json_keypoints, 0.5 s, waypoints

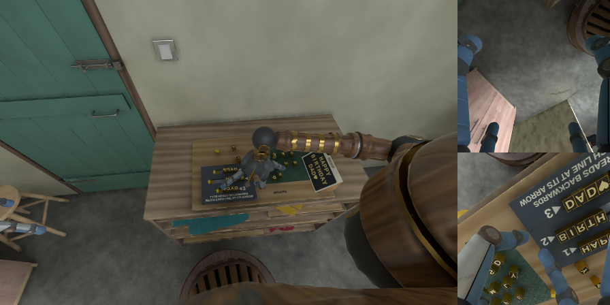R 447 -239 81, 1 0 -100, 100 5 1, 28, tips 0 -23 179, 146 0 158, 0 24 179, -142 0 161. L 365 555 300, 0 0 -100, 0 -100 0, 195, tips 0 110 179, 110 0 179, 0 -110 179, -110 0 179. Base. Head -16 55. Camera 103 -19 847, 55 -16 -82, -28 -96 0
{"right": {"points": [446.6, -239.5, 201.2, 423.6, -240.4, 81.0, 471.1, -238.0, 81.3], "thumb": [0.0, -23.4, 178.8], "index": [145.9, 0.0, 157.7], "middle": [-0.1, 23.7, 179.5], "ring": [-142.2, 0.0, 161.1]}, "left": {"points": [365.1, 555.3, 420.2, 364.9, 447.4, 300.4, 364.9, 662.8, 299.9], "thumb": [0.0, 109.8, 178.8], "index": [109.8, 0.0, 178.8], "middle": [0.0, -109.8, 178.8], "ring": [-109.8, 0.0, 178.8]}, "base": [0.0, 0.0, 0.000], "head": [-0.282, 0.960]}

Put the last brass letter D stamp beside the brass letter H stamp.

{"right": {"points": [444.3, -339.2, 188.2, 421.6, -344.0, 68.1, 468.2, -334.1, 68.4], "thumb": [0.0, -23.5, 178.8], "index": [145.0, 0.0, 158.7], "middle": [-0.1, 23.5, 179.4], "ring": [-146.2, 0.0, 157.1]}, "left": {"points": [365.1, 554.8, 420.2, 365.0, 447.0, 300.3, 364.9, 662.4, 300.1]}, "head": [-0.280, 0.959]}
